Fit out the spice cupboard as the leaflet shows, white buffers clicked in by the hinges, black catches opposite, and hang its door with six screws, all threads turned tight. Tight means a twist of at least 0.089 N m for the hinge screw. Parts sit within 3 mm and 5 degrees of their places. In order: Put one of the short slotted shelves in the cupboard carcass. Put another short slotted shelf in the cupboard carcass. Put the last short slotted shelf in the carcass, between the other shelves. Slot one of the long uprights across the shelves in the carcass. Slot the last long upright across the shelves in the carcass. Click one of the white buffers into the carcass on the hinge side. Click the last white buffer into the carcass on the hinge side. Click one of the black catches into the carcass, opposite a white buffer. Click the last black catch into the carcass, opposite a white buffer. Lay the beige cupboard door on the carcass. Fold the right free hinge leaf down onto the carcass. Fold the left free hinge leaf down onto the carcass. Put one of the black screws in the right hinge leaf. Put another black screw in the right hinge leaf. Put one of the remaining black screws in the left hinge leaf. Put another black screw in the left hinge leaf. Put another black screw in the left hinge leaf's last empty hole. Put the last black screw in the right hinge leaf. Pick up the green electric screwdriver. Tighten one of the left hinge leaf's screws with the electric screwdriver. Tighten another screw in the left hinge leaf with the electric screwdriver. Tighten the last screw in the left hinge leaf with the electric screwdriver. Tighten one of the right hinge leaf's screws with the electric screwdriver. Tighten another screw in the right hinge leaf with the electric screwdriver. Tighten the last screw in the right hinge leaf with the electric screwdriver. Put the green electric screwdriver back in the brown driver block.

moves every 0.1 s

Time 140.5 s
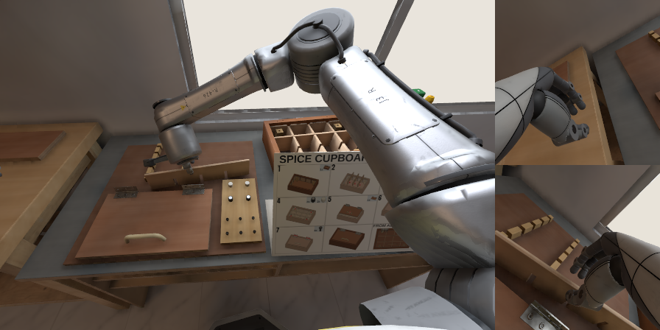C546 R450621366497599510476490596029t515528634i526573636m507573636r489543572e532527345 L341590325500600500531500405024t515470634i526430635m506430636r489456571e346568217 E487546

R501517499
R501511499
hold
hold
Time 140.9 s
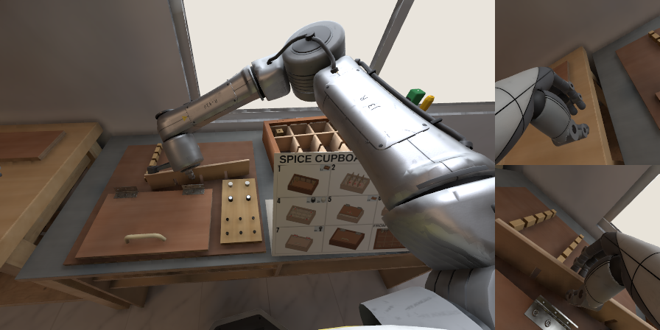C546 R450626366497599510476490596029t515528634i526573636m507573636r489543572e531531345 L341590325500600500531500405024t515470634i526430635m506430636r489456571e346568217 E487546

hold
Rt501504500i500496500m500496500
Rt501506500i500494500m500494500
Ri500494500
Rt501505500i500494500m500494500
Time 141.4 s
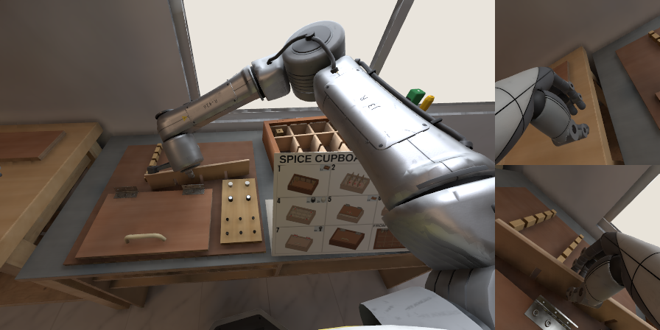C546 R450626366497599510476489596018t516533634i526568636m507568636r489543572e531531345 L341590325500600500531500405024t515470634i526430635m506430636r489456571e346568217 E487546

Rt501505500i500494500m500494500
Ri500494500m500494500
Rt501505500i500494500m500494500
Rt501505500i500494500m500494500
